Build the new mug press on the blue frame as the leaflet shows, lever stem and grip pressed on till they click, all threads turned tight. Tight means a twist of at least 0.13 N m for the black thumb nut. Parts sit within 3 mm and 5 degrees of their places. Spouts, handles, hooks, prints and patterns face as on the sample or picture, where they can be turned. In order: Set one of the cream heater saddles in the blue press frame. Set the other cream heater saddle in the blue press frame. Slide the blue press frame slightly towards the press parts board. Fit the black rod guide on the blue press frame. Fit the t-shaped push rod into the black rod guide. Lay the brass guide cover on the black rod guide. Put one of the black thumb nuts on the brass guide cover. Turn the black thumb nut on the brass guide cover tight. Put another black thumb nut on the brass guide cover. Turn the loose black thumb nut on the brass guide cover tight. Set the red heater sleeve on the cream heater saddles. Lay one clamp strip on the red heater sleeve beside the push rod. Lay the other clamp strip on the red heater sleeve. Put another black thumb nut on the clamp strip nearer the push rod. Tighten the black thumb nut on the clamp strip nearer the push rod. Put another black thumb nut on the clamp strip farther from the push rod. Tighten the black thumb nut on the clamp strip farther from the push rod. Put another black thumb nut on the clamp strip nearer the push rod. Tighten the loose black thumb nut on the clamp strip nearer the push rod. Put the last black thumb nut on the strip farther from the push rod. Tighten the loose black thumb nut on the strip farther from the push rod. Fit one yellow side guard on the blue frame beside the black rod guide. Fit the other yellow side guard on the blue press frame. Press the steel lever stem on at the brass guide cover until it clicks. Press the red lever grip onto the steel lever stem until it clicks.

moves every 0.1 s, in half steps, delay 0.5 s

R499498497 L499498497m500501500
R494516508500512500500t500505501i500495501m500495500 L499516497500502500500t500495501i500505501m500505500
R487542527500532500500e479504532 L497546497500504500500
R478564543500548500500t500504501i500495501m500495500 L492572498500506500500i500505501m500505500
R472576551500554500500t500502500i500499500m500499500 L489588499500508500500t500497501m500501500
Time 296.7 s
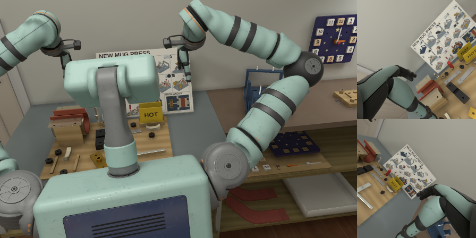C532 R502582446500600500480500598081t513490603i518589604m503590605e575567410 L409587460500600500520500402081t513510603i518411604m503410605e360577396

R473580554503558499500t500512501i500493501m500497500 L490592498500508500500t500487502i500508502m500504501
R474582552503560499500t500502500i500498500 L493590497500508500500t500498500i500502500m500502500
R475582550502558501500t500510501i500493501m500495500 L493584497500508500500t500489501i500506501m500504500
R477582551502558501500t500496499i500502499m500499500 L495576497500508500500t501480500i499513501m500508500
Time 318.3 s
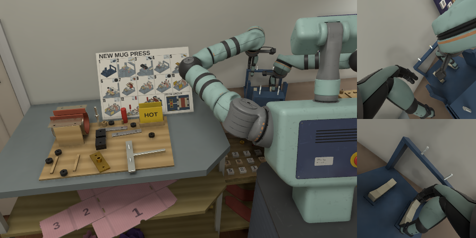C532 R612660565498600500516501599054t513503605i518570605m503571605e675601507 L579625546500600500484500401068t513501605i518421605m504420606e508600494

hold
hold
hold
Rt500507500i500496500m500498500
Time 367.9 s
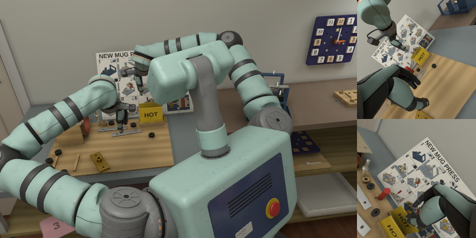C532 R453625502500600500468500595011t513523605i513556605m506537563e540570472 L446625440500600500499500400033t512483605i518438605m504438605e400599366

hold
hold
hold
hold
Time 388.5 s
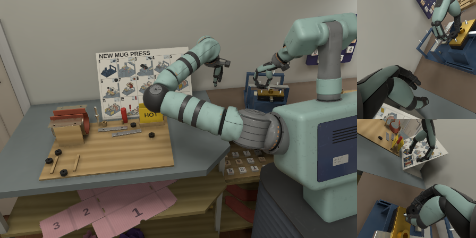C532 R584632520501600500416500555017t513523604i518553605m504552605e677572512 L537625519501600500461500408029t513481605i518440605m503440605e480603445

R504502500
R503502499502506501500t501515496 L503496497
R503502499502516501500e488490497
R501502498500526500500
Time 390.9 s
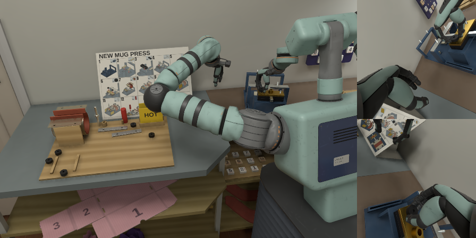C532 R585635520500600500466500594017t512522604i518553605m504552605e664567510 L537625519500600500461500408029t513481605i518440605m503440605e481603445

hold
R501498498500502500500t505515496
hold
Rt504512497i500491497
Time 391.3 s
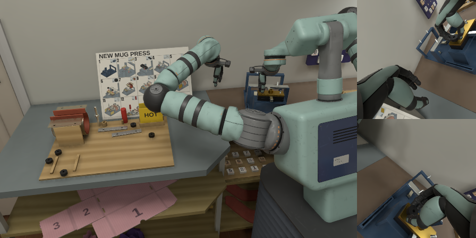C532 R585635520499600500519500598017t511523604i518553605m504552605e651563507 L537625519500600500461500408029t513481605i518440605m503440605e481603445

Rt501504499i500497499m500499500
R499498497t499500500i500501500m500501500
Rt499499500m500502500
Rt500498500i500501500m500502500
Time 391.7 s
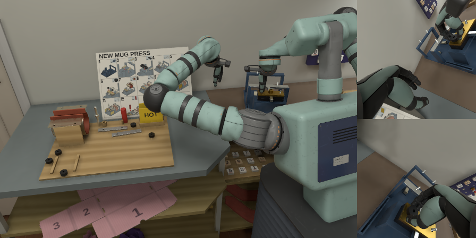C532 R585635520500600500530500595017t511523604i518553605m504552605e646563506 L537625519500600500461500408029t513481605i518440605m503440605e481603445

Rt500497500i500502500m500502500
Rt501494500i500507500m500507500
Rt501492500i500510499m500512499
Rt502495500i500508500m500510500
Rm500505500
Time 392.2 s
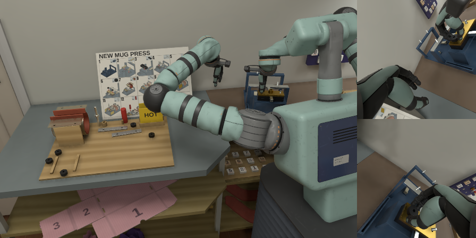C532 R585635520500600500530500595020t510522604i518555606m504554606e646563506 L537625519500600500461500408029t513481605i518440605m503440605e481603445

hold
Rm500499500
R504498500503500499500
R506494507515500496500
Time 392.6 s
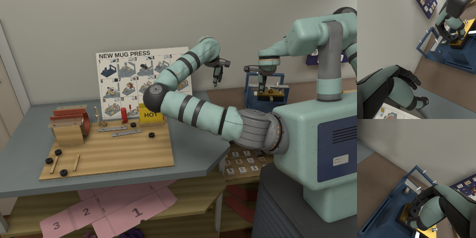C532 R584635520500600500530500595031t511517604i518560605m504560605e646563506 L537625519500600500461500408029t513481605i518440605m503440605e481603445

R507492514525500494500
R495494520520494496500
R486496526507486499500
R492494542503484499500t501504500
R505490551500482500500t500505500
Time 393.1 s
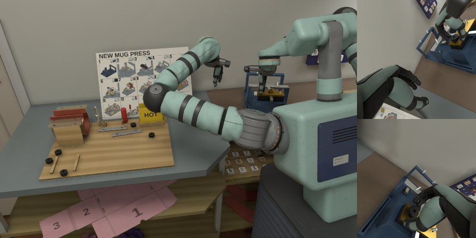C532 R585635520500600501530499595039t512514604i518565606m504565605e646563506 L537625519500600500461500408029t513481605i518440605m503440605e481603445

R532488530499482502500t498506500
R553492500502482501500t499502500
R534502469502484501500
R500508452500484500500t500499500
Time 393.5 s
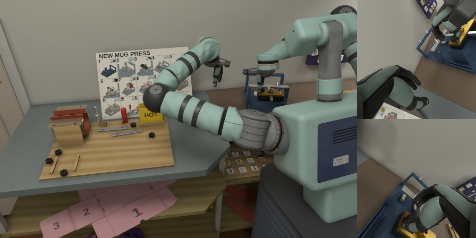C532 R583634525503599513525486596042t513510605i518565606m504565605e643561504 L537625519500600500461500408029t513481605i518440605m503440605e481603445

R478506457498484499500
R468502474498484499500t501498500
R465498495500482500500t505498500
R466498515500482500500t507501500
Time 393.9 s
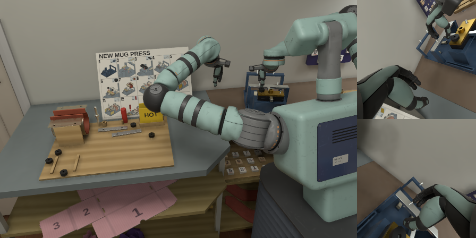C532 R589633531501599514512486598037t513515605i518565606m504565605e653561506 L537625520500600500461500408029t513481605i518440605m503440605e481602445

R473494536500484500500t506504500
R486488549501484503500t503507500
R521488540501484503500t501507500
R552494517500484500500t498502500
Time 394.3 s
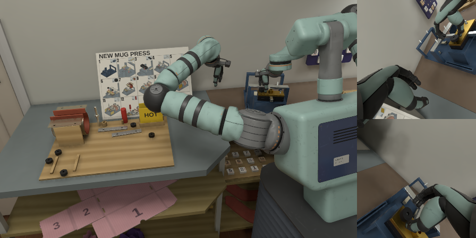C532 R586635523500599514499486599040t507512604i518565606m504565605e652560505 L537625519500600500461500408029t513481605i518440605m503440605e481603445

R542502480500484500500
R515506452500484500500
R490504454500482500500
R478502466500482500500t501498500
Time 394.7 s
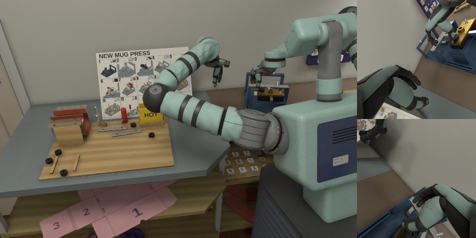C532 R580634529498599514486486598040t515512604i518565606m504565605e653563507 L536625519500600500461500408029t513481605i518440605m503440605e481603445

R470500484500484500500t505498501
R462498502500484500500t507501501
R460494524500484500500t506504501
R470490541500484500500t504507500
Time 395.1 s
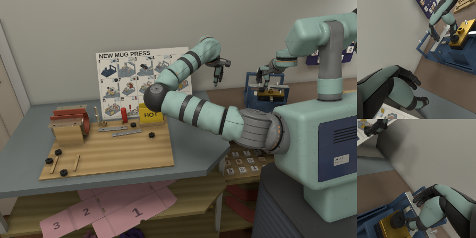C532 R587634527496599514474486596036t512516604i518565606m504565605e663563508 L537625519500600500461500408029t513481605i518440605m503440605e481602445

R506490545499484502500t501507500
R542492533501484503500t499503500
R546500495502482501500t498500500
R530508459500482500500
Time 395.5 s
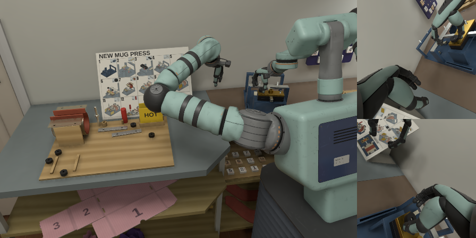C532 R581634523495599513461486591045t512508605i518565606m504565605e660564509 L537625519500600500461500408029t513481605i518440605m503440605e481603445

R507506451500484500500
R490502460500484500500t500498500
R474498475500484500500t504498500
R463498490500484500500t506501500
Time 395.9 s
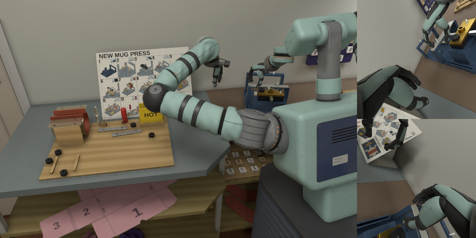C532 R581633531493599512450486586038t515515605i518565606m504565605e667567511 L537625520500600500461500408029t513481605i518440605m503440605e481603445

R454494510500484500500t505505500
R456488528500484500500t503508500
R492490542499484502500t500508499
R528494544499484502500t499503500
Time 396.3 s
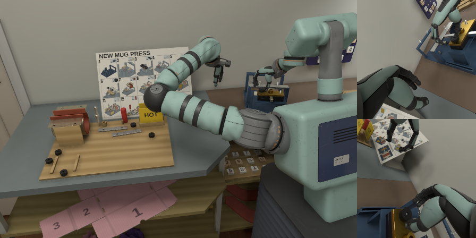C532 R584635523491599512439485578040t508512605i518565606m504565605e671568510 L537625519500600500461500408029t513481605i518440605m503440605e481603445

R544500509501482503500t498500500
R541506468502482501500
R523506455500484500500
R507502461497486497500
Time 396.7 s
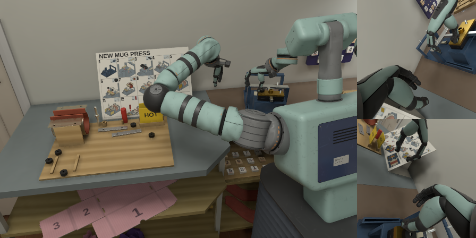C532 R575634524491599510430486570040t515512605i518565606m504565605e667569512 L537625519500600500461500408029t513481605i518440605m503440605e481603445

R504500471491490487500t504498501
R508498482486496478500t505500500
R509496491490500482500e484482492
R504496495t500501500
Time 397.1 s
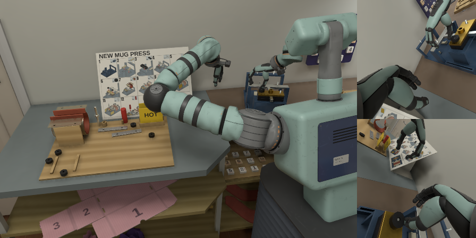C532 R582634527488599509421485560037t512516604i518565606m504565605e677572512 L537625519500600500461500408029t513481605i518440605m503440605e481602445

R503498497498500499500
R503498499t499500500
hold
Rt500503500i500497500m500497500
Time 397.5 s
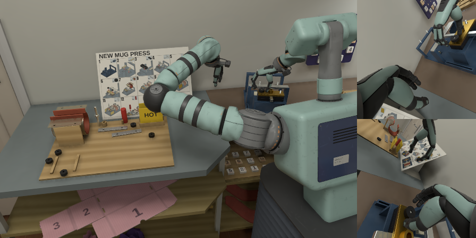C532 R585635520497600502416496554039t513513605i518565606m504565605e677571511 L537625519500600500461500408029t513481605i518440605m503440605e481603445

R501500498500502500500t500505500i500494500m500495500
R501502498m500495500
Rt500505500i500494500m500495500
Rt500504500i500494500m500495500
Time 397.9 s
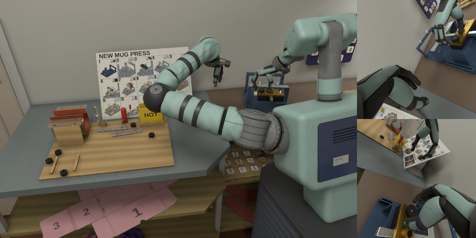C532 R585635520500600500416500554038t513514605i518565606m504565605e676569510 L537625519500600500461500408029t513481605i518440605m503440605e481603445

Rt500504500i500494500m500495500
Rt500505500i500494500m500495500
Rt500500499i500494500m500495500
Rt500499500i500499500m500495500
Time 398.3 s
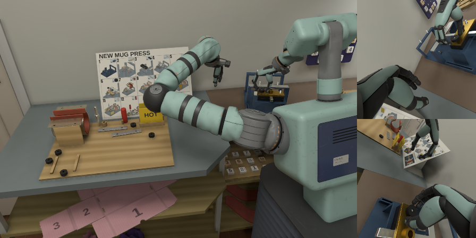C532 R585636520500600500416500555029t513518605i518560606m504560605e676569510 L537625519500600500461500408029t513481605i518440605m503440605e481603445

Rm500495500
R502498496500508500500m500494500
R502498496500548500500t501510498i499490497m500497498
R502498496499588497500t502518495i499485495m500495497
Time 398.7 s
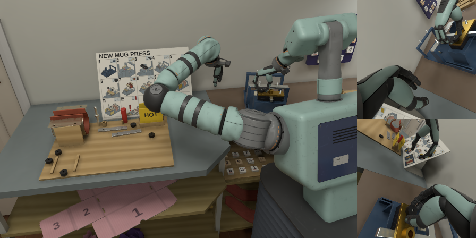C532 R585636520500600500416500555021t513521605i518554606m504554605e676569511 L537625519500600500461500408029t513481605i518440605m503440605e481603445

R500498496501606498500t502525492i499481493m500493496
R500496496502612501500t503524492
R500496496502612501500t504524492i498481493m501492497
R498496495503604499500m501492496
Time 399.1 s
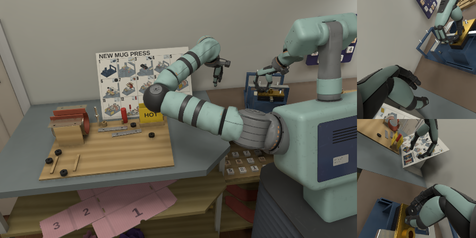C532 R585636520500600500421500561020t513519605i518554606m503551606e676569510 L537625519500600500461500408029t513481605i518440605m503440605e481603445

R498496495503564499500
R498496495500522500500
R500496496500504500500
hold
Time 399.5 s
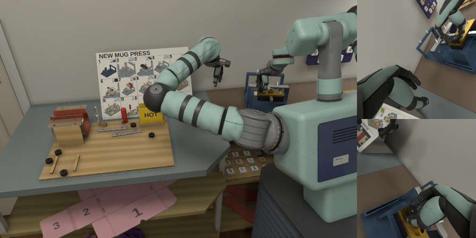C532 R585636520500600499489501599016t510522604i519551606m503550605e659561506 L537625519500600500461500408029t513481605i518440605m503440605e481603445

R497496497500508500500
R496496498500548500500i502479492m501492497
R498496499500590500500
R496496498500608500500
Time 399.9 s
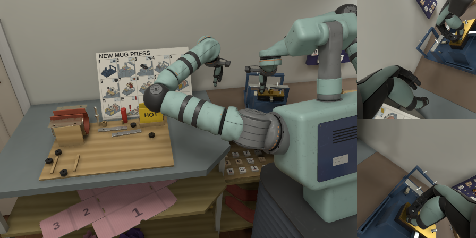C532 R585636520500600500528500596016t511523604i514553606m503550605e646560503 L537625520500600500461500408029t513481605i518440605m503440605e481603445

R496496500500604500500
R496496498500564500500
R496496498502522501500
hold
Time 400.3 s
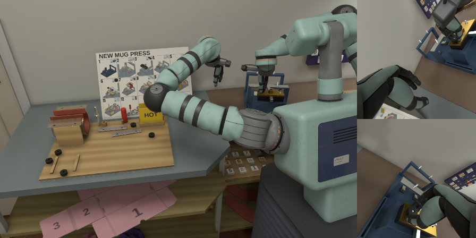C532 R585636520500600500551500586017t512522604i513553606m503550605e642560502 L537625519500600500461500408029t513481605i518440605m503440605e481603445

hold
Rt505518495i503482493m500493497
Rt502506499i501494499m500497499
Rt500499500i499500500m500501500
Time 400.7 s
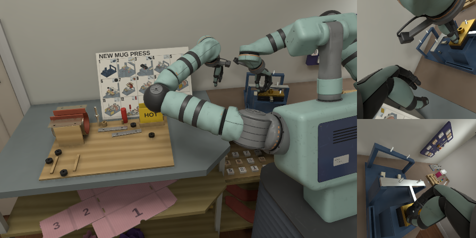C532 R585636520500600500591500542017t509523604i513553606m503551606e631564501 L537625519500600500461500408029t513481605i518440605m503440605e481603445

Rt500498500i498501500
Rt500498500i499501500m501501500
Rt500497500i499501499m501501499
Rt501495500i499505499m501506499
Rt502493500i501509498m501509498
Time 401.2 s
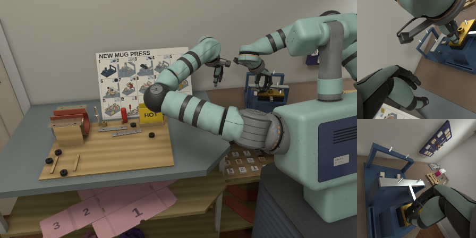C532 R585636520500600500591500542017t509523604i515553606m503552606e631564501 L537625519500600500461500408029t513481605i518440605m503440605e481603445

Rt503496500i503508498m501509498
Rt502499500i502503499m500504499
R505494498t502501500m500500501
R506484496i502498501
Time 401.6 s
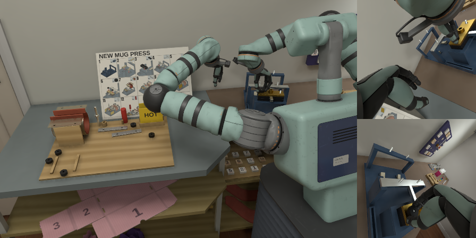C532 R585636520500600500591500542023t509521604i514557607m503555607e631564501 L537625519500600500461500408029t513481605i518440605m503440605e481603445

R505474494500494500500
R504480495500460500500m500499500
R503492497500426500500
R504502500500412500500
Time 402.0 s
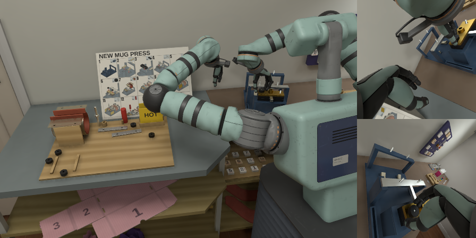C532 R584636520500600500591500542036t512515604i515565605m504564604e631564501 L537625519500600500461500408029t513481605i518440605m503440605e481603445

R504508500500408500500
R503508499500408500500
R503508499499410502500
R503504499499408502500
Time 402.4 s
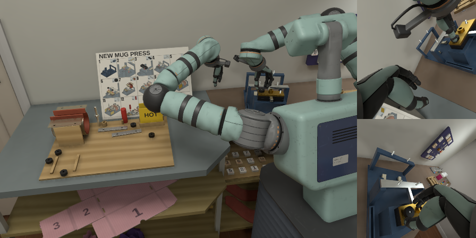C532 R585632520500600500585500553034t513516604i517563606m504563606e633561499 L537625519500600500461500408029t513481605i518440605m503440605e481603445

R503496499500408500500
R503486499500410500500
R503480499497410501500
R502484501497410501500
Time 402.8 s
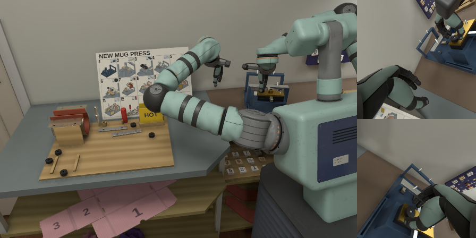C532 R585634520500600500530499595034t513516604i517563606m504563605e645558502 L537625519500600500461500408029t513481605i518440605m503440605e481603445

R504494502499416502500
R502506501499448502500
R500514500
R501510498
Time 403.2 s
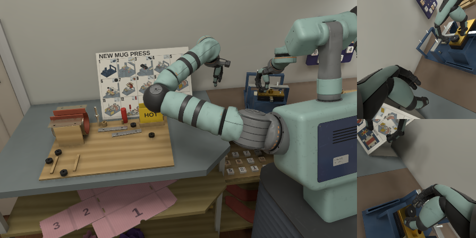C532 R585634520501600501461500592034t513516604i517563606m504563605e663562507 L537625519500600500461500408029t513481605i518440605m503440605e481603445

R501502498500500500500
hold
hold
hold
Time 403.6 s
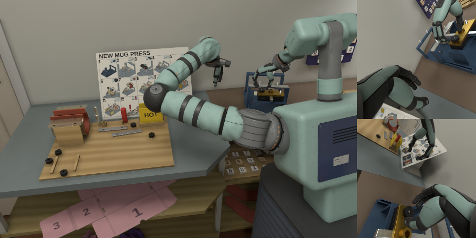C532 R585633520500600500417500555034t513516604i517563606m504563605e676569510 L537625519500600500461500408029t513481605i518440605m503440605e480603445

hold
R502502496t500504500i500494500m500495500
R503504497
R503502499t500504500i500494500m500495500
Rt500504500i500494500m500494500
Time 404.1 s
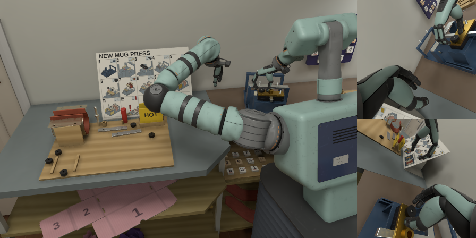C532 R585635520500600500416500555034t513516604i517563606m504563605e676570511 L537625519500600500461500408029t513481605i518440605m503440605e481603445

Rt500504500i500494500m500495500
Rt500504500i500499500m500494500
Rt500499500m500494500
R503498497500508500500t500504499i500494498m500498499
R502498496498548499500t501513497i500488497m500496498e465476490
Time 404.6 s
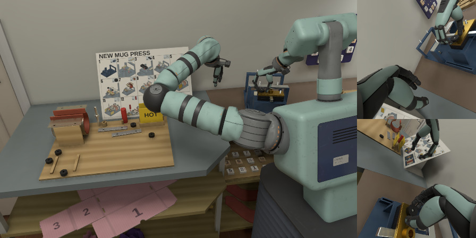C532 R585636520500600500416500555025t513520604i517557606m504558605e676570511 L537625519500600500461500408029t513481605i518440605m503440605e481603445

R502498496498590499500t502519494i499484495m500494497
R500496496501608498500t503520494i499483495m500493497
R499496497503610499500t505522493i499483494m500493497
R501496498503612499500t508522492i499483493
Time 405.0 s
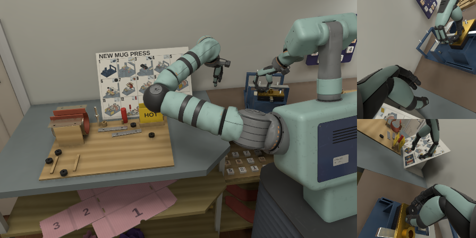C532 R585636520500600500416500555021t513521605i518556606m504553606e676570511 L537625519500600500461500408029t513481605i518440605m503440605e481603445

R502496496503604499500t510523492
R502496496502566501500t512523492m501492496
hold
Rt516522492
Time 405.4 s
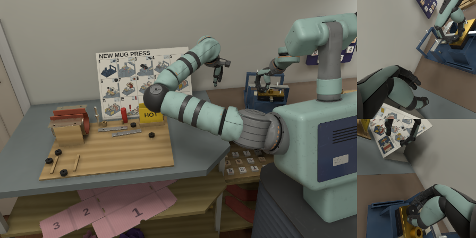C532 R585636520500600499459501591016t509524604i518553606m503552605e664563508 L537625519500600500461500408029t513481605i518440605m503440605e480603445

hold
R502496496501510498500t517522492i497485494
R501496498500550500500
R501496498500584500500t517523491
